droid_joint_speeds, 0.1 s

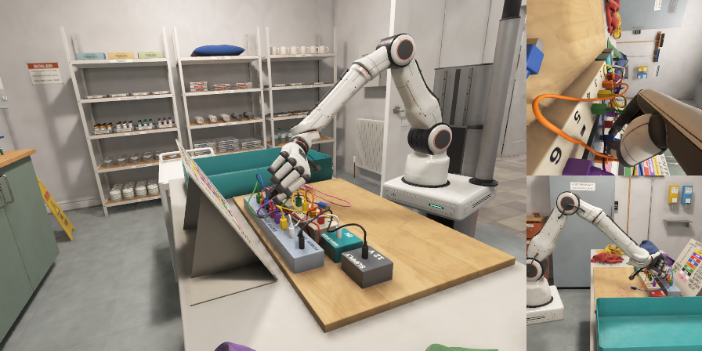R joints 20 24 108 -67 -54 9, 767 -77 90, 79 -13 -60, 29 94 17, 0, tips 20 53 176, 23 81 178, 10 63 90, -14 61 80, -31 59 72. Torso joints 390. Base. Camera 1194 536 388, -53 -80 -29, -82 57 -6

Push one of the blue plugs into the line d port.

[0.02, 0.06, 0.01, 0.12, -0.09, -0.04, 1.00, -0.002, 0.009, -0.011, 0.000, 0.000, 0.000, 0.001, 0.011, -0.013, 0.000, 0.000, 0.000, 0.000, 0.000, 0.000, 0.001, 0.000, 0.000, 0.00]
